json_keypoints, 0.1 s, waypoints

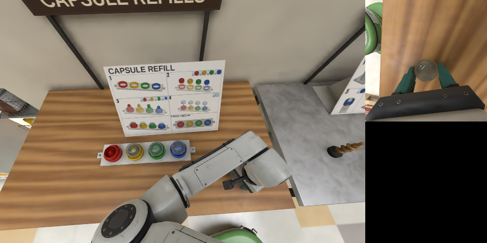R 514 -46 16, 1 0 -100, 96 29 0, 55. Base. Head -15 62. Camera 504 178 608, 45 -12 -88, -26 -97 0
{"arm": {"points": [513.2, -46.0, 135.5, 478.2, -57.1, 15.3, 549.5, -35.2, 15.7]}, "base": [0.0, 0.0, 0.000], "head": [-0.262, 1.081]}

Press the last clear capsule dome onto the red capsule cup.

{"arm": {"points": [518.5, -37.5, 182.2, 487.8, -47.2, 62.3, 548.7, -28.5, 62.1]}, "base": [0.2, 0.0, 0.000], "head": [-0.262, 1.079]}
